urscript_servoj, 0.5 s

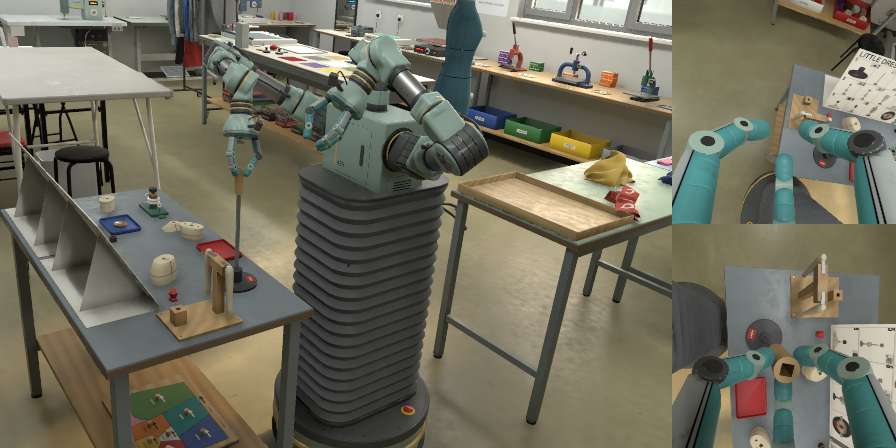R joints 122 32 -102 115 -92 75 -91, 449 -41 334, 19 32 -93, 87 -49 1, 21, tips 0 -18 146, 17 9 147, -17 8 146. L joints 122 57 -65 122 -131 132 -27, 430 271 499, 64 -6 -77, 52 -70 49, 32, tips 0 24 146, 21 -12 146, -21 -12 146. Torso joints 335. Base. Camera 1263 1394 882, -58 -72 -38, -80 60 8
servoj([2.1377, 0.5600, -1.7798, 2.0090, -1.6069, 1.3051, -1.5850]) # right
rq_move(217) # right
set_thumb([0.000, -0.018, 0.146]) # right
set_index([0.017, 0.009, 0.147]) # right
set_middle([-0.017, 0.008, 0.146]) # right
servoj([2.1237, 0.9994, -1.1378, 2.1285, -2.2868, 2.2967, -0.4791]) # left
rq_move(197) # left
set_thumb([0.000, 0.024, 0.146]) # left
set_index([0.021, -0.012, 0.146]) # left
set_middle([-0.021, -0.012, 0.146]) # left
set_torso([0.335])
set_base([0.000, 0.000, 0.0000])

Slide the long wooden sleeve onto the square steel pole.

servoj([1.9870, 0.6269, -1.8224, 2.1515, -1.8228, 1.1155, -1.3856]) # right
rq_move(243) # right
set_thumb([0.000, -0.014, 0.144]) # right
set_index([0.013, 0.006, 0.145]) # right
set_middle([-0.014, 0.007, 0.145]) # right
set_thumb([0.000, 0.025, 0.146]) # left
set_index([0.021, -0.011, 0.147]) # left
set_middle([-0.020, -0.011, 0.147]) # left
set_base([0.000, 0.000, 0.0003])
